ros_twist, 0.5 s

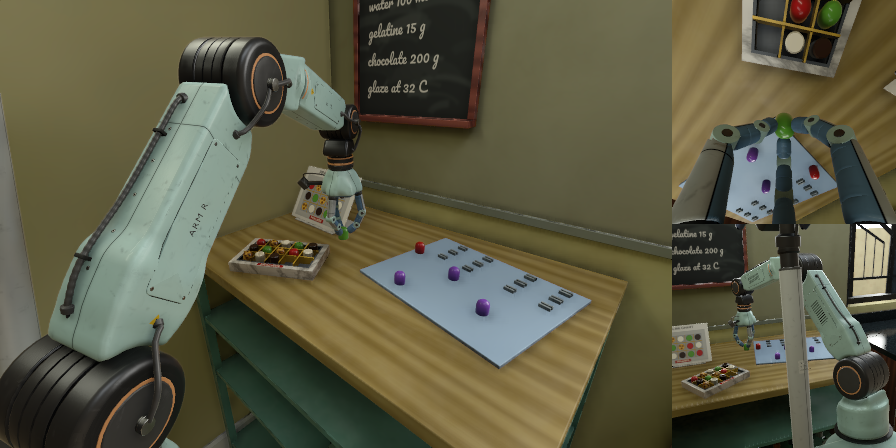R 521 209 117, 2 0 -100, 98 18 2, 19, tips 0 -17 146, 16 9 146, -14 8 147. Base. Camera -34 -344 454, 64 67 -39, 71 -70 -3

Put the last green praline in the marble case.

twist: {linear: {x: -0.164, y: 0.154, z: -0.034}, angular: {x: 0.00, y: 0.02, z: 0.05}}
gripper: {position: 0.004}
thumb: {thumb_x: 0.000, thumb_y: 0.000, thumb_z: 0.000}
index: {index_x: 0.000, index_y: 0.000, index_z: 0.000}
middle: {middle_x: 0.000, middle_y: 0.000, middle_z: 0.000}
cmd_vel: {linear: {x: 0.000, y: 0.000}, angular: {z: 0.000}}
